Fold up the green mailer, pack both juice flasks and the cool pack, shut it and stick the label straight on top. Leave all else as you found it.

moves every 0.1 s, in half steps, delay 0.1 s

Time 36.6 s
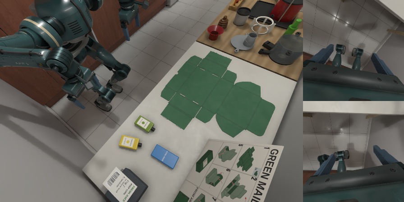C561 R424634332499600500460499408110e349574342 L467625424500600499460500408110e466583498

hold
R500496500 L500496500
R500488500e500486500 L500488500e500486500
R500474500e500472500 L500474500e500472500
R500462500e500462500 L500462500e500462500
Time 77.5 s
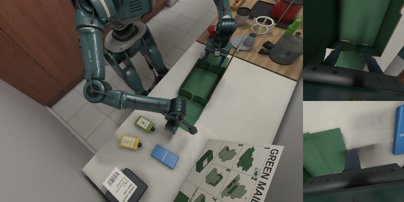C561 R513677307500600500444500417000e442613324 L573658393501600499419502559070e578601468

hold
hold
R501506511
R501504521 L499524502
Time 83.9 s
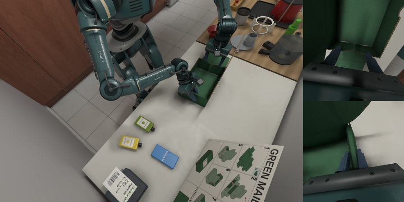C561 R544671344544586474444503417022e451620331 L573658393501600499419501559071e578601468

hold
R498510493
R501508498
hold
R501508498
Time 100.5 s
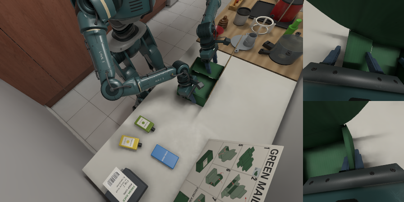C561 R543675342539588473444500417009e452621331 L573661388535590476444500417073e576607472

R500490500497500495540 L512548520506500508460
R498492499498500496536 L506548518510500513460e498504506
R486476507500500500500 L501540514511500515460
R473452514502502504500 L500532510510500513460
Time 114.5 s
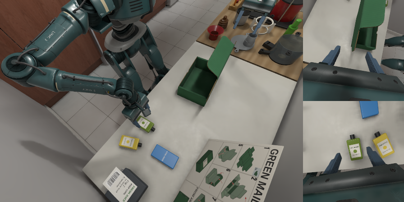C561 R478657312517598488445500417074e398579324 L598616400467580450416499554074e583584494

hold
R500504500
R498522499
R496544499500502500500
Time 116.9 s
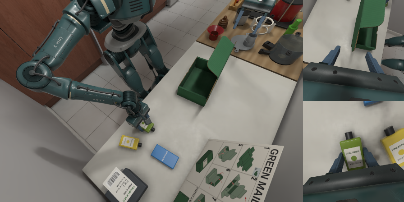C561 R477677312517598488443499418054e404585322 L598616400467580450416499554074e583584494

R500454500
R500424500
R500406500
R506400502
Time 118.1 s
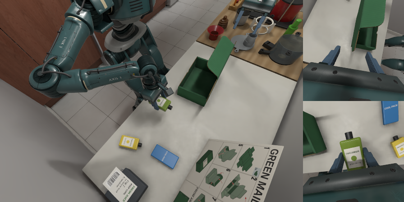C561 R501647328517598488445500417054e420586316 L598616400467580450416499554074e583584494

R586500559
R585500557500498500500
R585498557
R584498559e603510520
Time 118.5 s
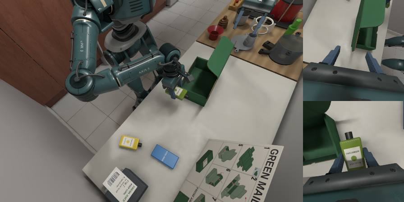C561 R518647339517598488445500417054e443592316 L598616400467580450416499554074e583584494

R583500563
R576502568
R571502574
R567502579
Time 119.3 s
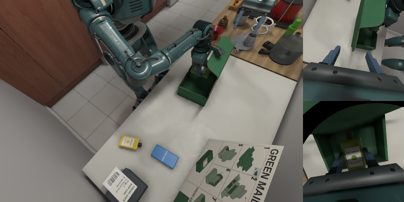C561 R553650372517598489445500416054e484597334 L598616400467580450416499554074e583584494

R517588517
R506596502
R501586498
R498562499
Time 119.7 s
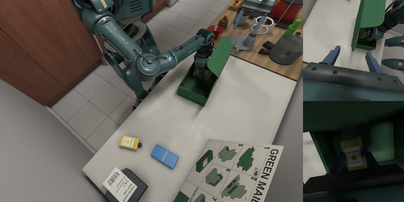C561 R559664378517598489445500416054e488604342 L598616400467580450416499554074e583584494

R500540500
R500520500
hold
hold
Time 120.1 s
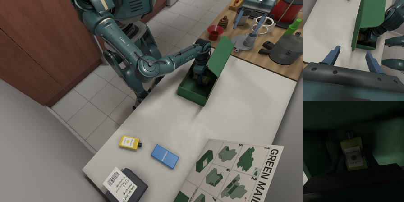C561 R559676378517598489445500416054e488609344 L598616400467580450416499554074e583584494

R500500500
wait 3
R500500500500500500520
hold
hold
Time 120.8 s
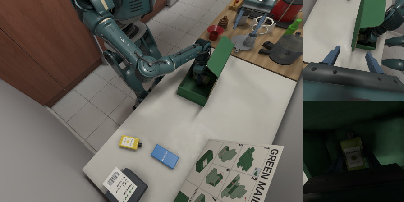C561 R559676378517598488445500416064e488609344 L598616400467580450416499554074e583584494

hold
R497492500
R496474502
R492450504
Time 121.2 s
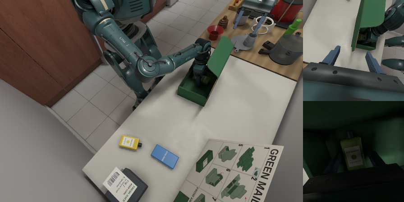C561 R558675378517598489445500416074e488608344 L598616400467580450416499554074e583584494

R488424505
R483408502
R471412491500498500500e488460467
R456430474500496500500e472462456
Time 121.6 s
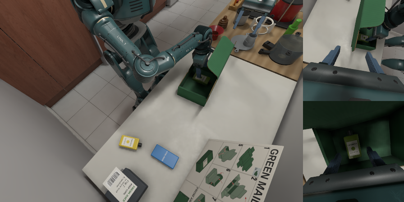C561 R555657378518598489445500416074e487603340 L598616400467580450416499554074e583584494

R441462449499494502500
R428490433500494503500
R422498428502494501500
R425498427500492500500
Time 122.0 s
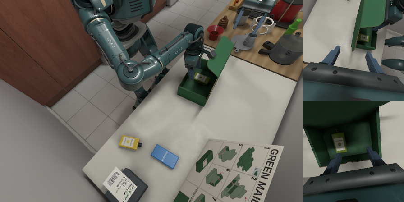C561 R542650367518598489449500414074e476597328 L598616400467580450416499554074e583584494

R425500427500492500500
R424500426500494500500
R424498429499494502500e398474470
R424498429500494503500e396472478
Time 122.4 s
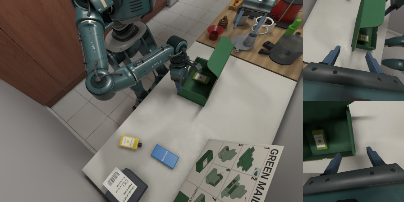C561 R524649350519598490454500411074e453595318 L598616400467580450416499554074e583584494

R425498427502494501500e395472488
R425500427500492500500
R425498427500492500500
R425498427499494502500
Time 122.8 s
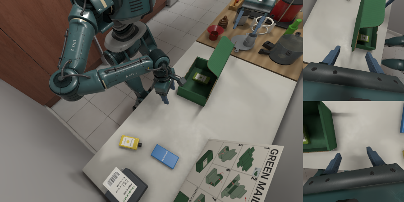C561 R510649337519598492458500409074e430589315 L598616400467580450416499554074e583584494

R425498427499494502500
R424498429500494500500
R425498427500494500500
R425498427500492500500
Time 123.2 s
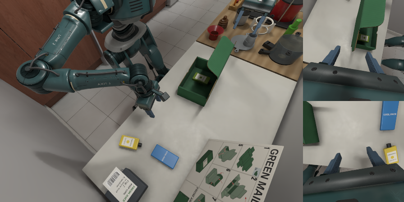C561 R493648321520598492463500407074e409582319 L598616400467580450416499554074e583584494

R424498426500492500500
R425498427500494500500
R427498429499494502500
R428506430499492502500
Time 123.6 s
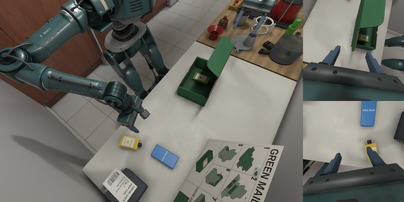C561 R474648303520598494468500405074e395576326 L598616400467580450416499554074e583584494

R433520434500492500500
R448534449500492500500
R474546475
R494544495499496502500
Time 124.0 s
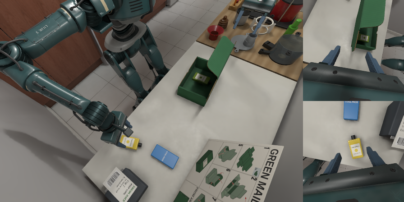C561 R461653290520598495474500403074e390573330 L598616400467580450416499554074e583584494

R500522500
R500506500500500500500
hold
hold
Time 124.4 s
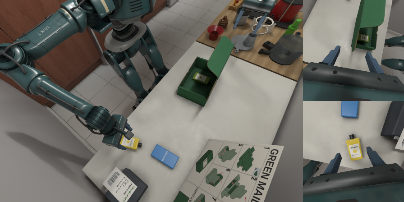C561 R461657290520598495475500403074e391574329 L598616400467580450416499554074e583584494

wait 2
R499496502
hold
R499498502
hold
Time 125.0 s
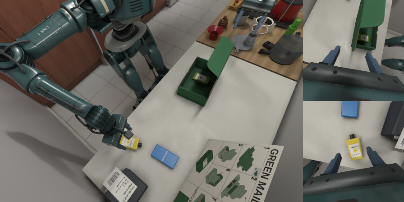C561 R460657291520598495475500403074e391574329 L598616400467580450416499554074e583584494

hold
R498522499
R496548499
R494568498
R495574496
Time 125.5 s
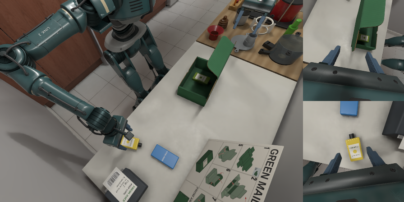C561 R460662291520598495475500403074e392575328 L598616400467580450416499554074e583584494

R498566499
R499550502
R500526500
R500508500
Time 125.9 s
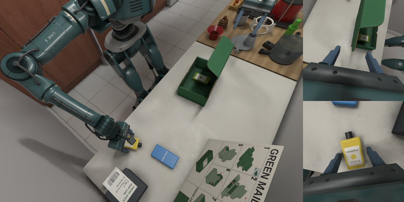C561 R459676290520598495475500403074e396579325 L598616400467580450416499554074e583584494

hold
hold
R500500500500500500473
hold
hold
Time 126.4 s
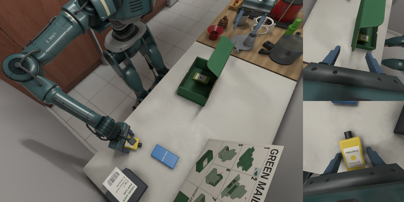C561 R459677290520598495475500403073e397580325 L598616400467580450416499554074e583584494

hold
hold
hold
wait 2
R500478500500500500504
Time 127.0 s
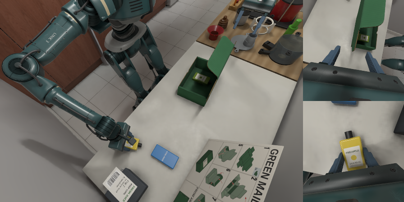C561 R459677290520598495475500403054e397580325 L598616400467580450416499554074e583584494

R500454500
R500428500500502500500
R500410500500504500500
R505400504500506500500
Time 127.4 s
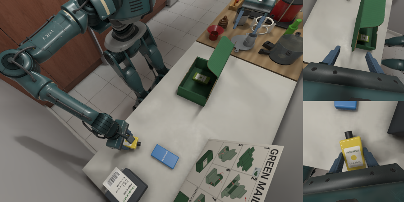C561 R459668290520598495475500403054e393576327 L598616400467580450416499554074e583584494

R514406511500508500500
R538432532500510500500
R562462551500510500500
R577486561500508500500
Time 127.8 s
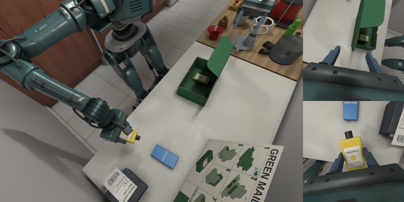C561 R463649294520598493469500405054e389572330 L598616400467580450416499554074e583584494

R581496565500508500500
R581500565501508498500e551526467
R581498565501508498500e561524467
R579498565500508500500e568524468
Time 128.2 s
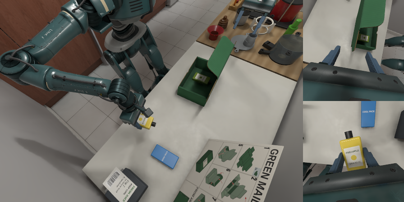C561 R481647307519598492463500407054e398577324 L598616400467580450416499554074e583584494

R579500565500508500500
R577500564501508498500
R579500565501508498500
R580498564500508500500
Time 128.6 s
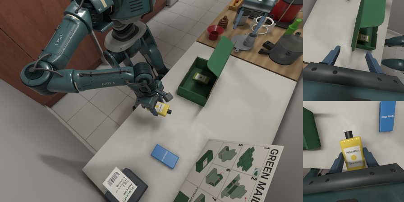C561 R496647320519598491458500409054e414583318 L598616400467580450416499554074e583584494

R580498564500508500500
R579500565500508500500e602520496
R579500565500508500500
R580498564500508500500
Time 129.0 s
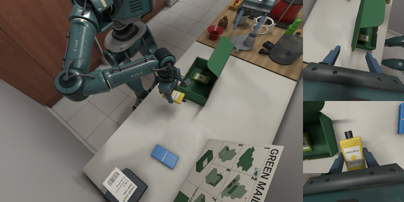C561 R514647334518598490452500412054e437590315 L598616400467580450416499554074e583584494

R577498564501508498500
R577500564501506498500
R577506564500504500500
R573520563e587512539
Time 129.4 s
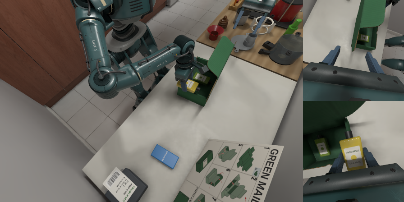C561 R534647350518598489446500416054e459594320 L598616400467580450416499554074e583584494

R563536555
R540564533
R515590513
R503592500
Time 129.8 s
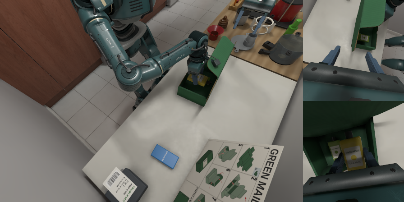C561 R547653361517598489445500416054e475599328 L598616400467580450416499554074e583584494

R501582498
R501562498
R500538500e501512506
R500520500e502502501
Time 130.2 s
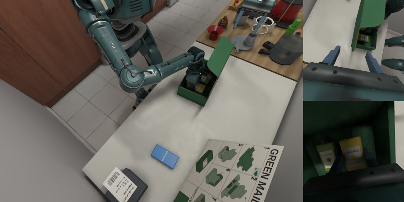C561 R548673361517598489446500416054e474607332 L598616400467580450416499554074e583584494

hold
R500498500
hold
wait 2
R500500500500500500520
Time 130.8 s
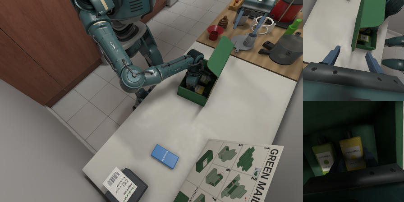C561 R548676361517598489446500416054e474607332 L598616400467580450416499554074e583584494

hold
hold
hold
hold
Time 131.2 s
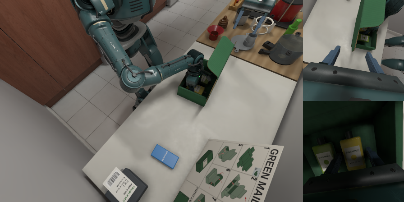C561 R548676361517598489446500416071e474607332 L598616400467580450416499554074e583584494

hold
R497488500
R496470502
R493444505
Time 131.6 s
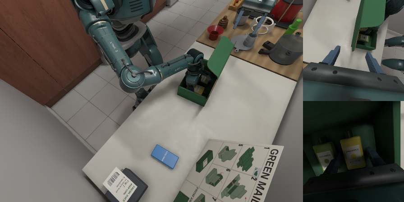C561 R547674362517598489446500416074e474607332 L598616400467580450416499554074e583584494

R489422507
R484410500
R476412491e486454473
R465430471e467460468
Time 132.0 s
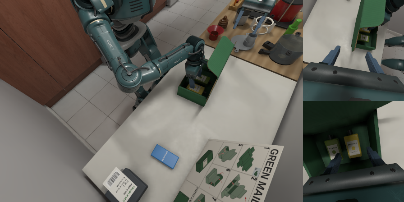C561 R545659362518598489446500416074e473601328 L598616400467580450416499554074e583584494

R451464444
R442486423
R440494419
R440496422
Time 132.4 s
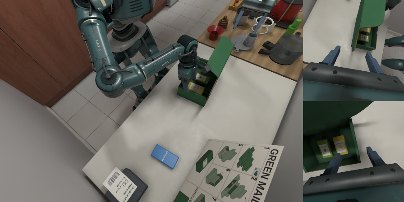C561 R535649351518598489446500416074e461595320 L598616400467580450416499554074e583584494

R440496419
R440496419e415476484
R440494419e418474489
R446494418500498500500e426478496
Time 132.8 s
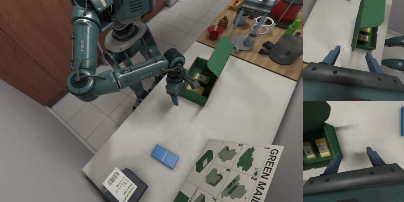C561 R520648331518598489446500416074e441591316 L598616400467580450416499554074e583584494

R449496414e432482501
R458498410e446482502
R465500404
R475500404
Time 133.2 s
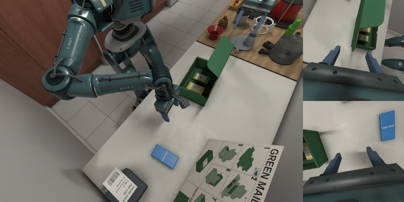C561 R509647312518598489447500415074e426586315 L598616400467580450416499554074e583584494

R480500402 L500500500
R481500401
R484498401
R484510406497498500500
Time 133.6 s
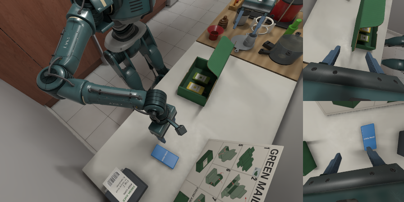C561 R504647290518598490446501416074e423585316 L598616400467580450416499554074e583584494

R486526416
R492540441
R498546475
R499538494
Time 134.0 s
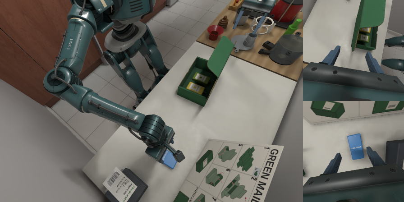C561 R502653275518598489447500415074e427587315 L598616400467580450416499554074e583584494

R500518500
hold
hold
R497522500
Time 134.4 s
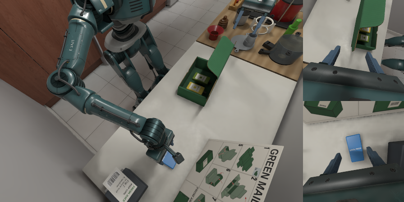C561 R502657274518598489447500415074e428589316 L598616400467580450416499554074e583584494

R494546498500502500500e503508503
R494566498
R495574496
R496568499
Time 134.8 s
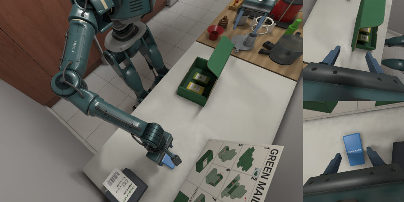C561 R500668274517598489447500415074e429591316 L598616400467580450416499554074e583584494

R500552500
R500526500
R500508500
hold
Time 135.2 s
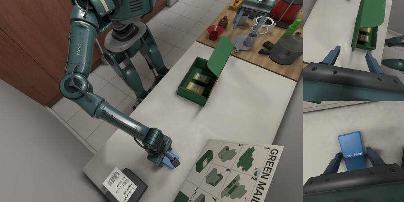C561 R500677274517598488447499415074e432596317 L598616400467580450416499554074e583584494

hold
R500500500501502498477
hold
R500498500500500500500
hold
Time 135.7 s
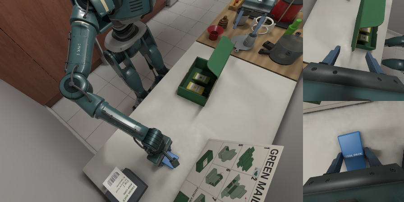C561 R500677274518598489446500416063e432596317 L598616400467580450416499554074e583584494

R500500500
hold
hold
R500500500500500500504
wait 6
R500476500
R500452500
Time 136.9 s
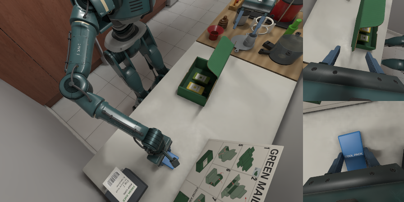C561 R500677274518598489446500416058e432596317 L598616400467580450416499554074e583584494

R498424499
R500406503
R501396508e481456492
R505404522
